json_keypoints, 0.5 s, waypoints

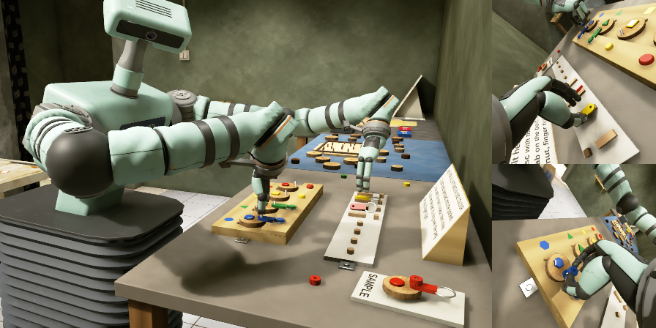R 524 -121 841, 0 -1 -100, -32 95 0, 6, tips 14 25 91, 15 51 91, 5 36 59. L 693 123 850, 0 1 -100, 0 100 1, 24, tips 13 -21 105, 20 -58 106, 6 -57 105. Base. Camera 776 -846 1118, -35 91 -23, 93 37 1
{"right": {"points": [524.6, -120.5, 961.2, 528.7, -133.4, 841.2, 520.3, -108.9, 841.1], "thumb": [14.2, 25.1, 90.6], "index": [15.0, 51.0, 91.4], "middle": [5.2, 36.2, 58.7]}, "left": {"points": [693.2, 122.1, 969.6, 692.9, 144.7, 849.7, 693.0, 100.7, 849.5], "thumb": [12.8, -20.9, 104.6], "index": [20.4, -57.7, 105.6], "middle": [5.9, -57.3, 105.1]}, "base": [0.0, 0.0, 0.000]}

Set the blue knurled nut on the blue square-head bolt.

{"right": {"points": [525.7, -121.8, 958.3, 529.4, -132.3, 838.3, 521.7, -110.4, 838.4], "thumb": [14.4, 26.5, 89.9], "index": [14.9, 49.8, 91.4], "middle": [5.1, 36.2, 58.6]}, "left": {"points": [692.4, 121.4, 969.8, 692.1, 144.1, 849.9, 692.1, 99.8, 849.7], "thumb": [12.9, -20.7, 104.7], "index": [20.3, -57.8, 105.6], "middle": [5.8, -57.4, 105.0]}, "base": [-0.1, 0.2, 0.000]}
